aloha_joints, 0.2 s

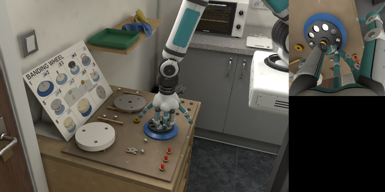R joints -20 37 125 1 17 -81, 442 137 920, 0 0 -100, -18 98 0, 12, tips 0 -15 146, 100 -33 139, 8 11 147, -9 12 146, -101 -33 138. Torso joints 823. Base. Camera 231 990 1562, 28 -81 -51, -94 -34 2
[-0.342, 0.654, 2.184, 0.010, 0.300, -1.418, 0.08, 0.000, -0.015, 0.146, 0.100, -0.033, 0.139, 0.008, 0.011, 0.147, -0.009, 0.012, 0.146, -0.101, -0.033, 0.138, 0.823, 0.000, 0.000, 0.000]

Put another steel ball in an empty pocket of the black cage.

[-0.333, 0.680, 2.179, -0.003, 0.276, -1.430, 0.08, 0.000, -0.016, 0.146, 0.101, -0.033, 0.139, 0.008, 0.012, 0.147, -0.010, 0.012, 0.146, -0.100, -0.032, 0.139, 0.823, 0.000, 0.000, 0.000]
